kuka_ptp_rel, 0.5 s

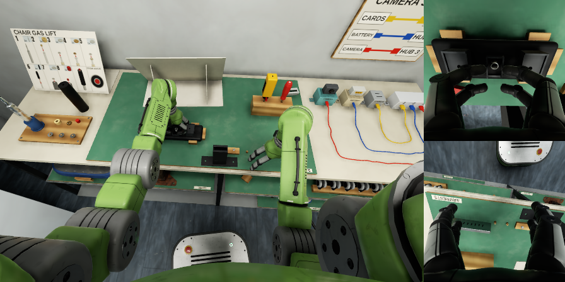R joints 12 -38 66 84 60 -148 -41, 380 -259 141, 0 0 -100, 0 100 0, 126, tips 18 -74 147, 18 74 147, -18 74 147, -18 -74 147. L joints -10 24 34 31 146 107 -124, 608 106 63, 1 0 -100, -17 -99 0, 24, tips 18 20 131, 18 -21 131, -18 -19 131, -18 19 131. Torso joints 747. Base. Camera 100 -8 817, 50 -5 -86, -10 -99 0

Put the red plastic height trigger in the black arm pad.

R: PTP_REL {A1 -0.02, A2 0.09, A3 -0.03, A4 -0.09, A5 -0.02, A6 0.01, A7 0.01}
L: PTP_REL {A1 0.00, A2 -0.98, A3 2.52, A4 0.53, A5 -1.47, A6 2.95, A7 -1.47}
L: GRIP(23.0)
L: SET_thumb({thumb_x 0.0, thumb_y -1.0, thumb_z -0.4})
L: SET_index({index_x 0.0, index_y 1.1, index_z 0.7})
